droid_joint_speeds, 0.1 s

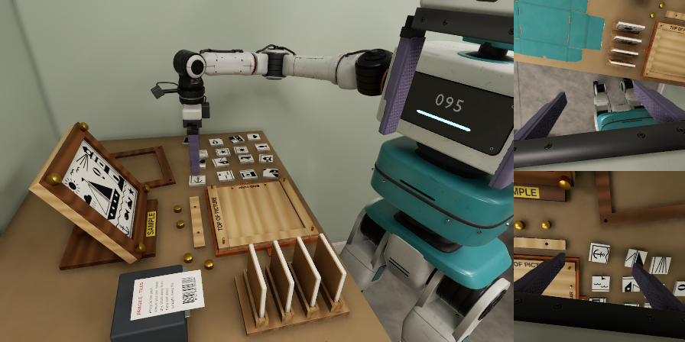R joints 66 73 -60 90 83 -97 37, 447 -478 951, 0 -1 -100, -38 -93 0, 128. L joints 144 27 -104 95 138 -98 65, 358 105 1237, 0 0 -100, 0 -100 0, 128. Torso joints 386. Base. Camera 708 259 1391, -46 -71 -53, -85 52 5

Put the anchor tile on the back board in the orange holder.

[-0.11, -0.02, -0.03, -0.06, -0.01, 0.13, -0.03, 0.00, 0.00, 0.00, 0.00, -0.01, 0.00, 0.00, 0.00, 0.00, -0.001, 0.000, 0.000, 0.00]
